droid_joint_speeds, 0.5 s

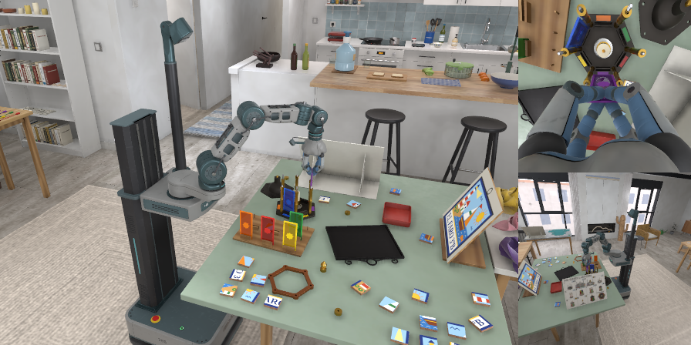R joints 11 -50 32 72 -6 77 -18, 569 258 1011, -2 1 -100, 46 89 0, 6, tips 0 -13 156, 12 0 158, 0 13 157, -13 0 157. Torso joints 588. Base. Camera 950 -1283 1801, -34 82 -45, 92 38 0

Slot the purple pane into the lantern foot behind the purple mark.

[0.06, -0.07, 0.11, 0.17, 0.03, -0.28, -0.03, 1.00, 0.000, 0.000, 0.000, 0.000, 0.000, 0.002, 0.000, 0.000, 0.000, 0.000, 0.000, 0.000, 0.000, 0.000, 0.000, 0.000]
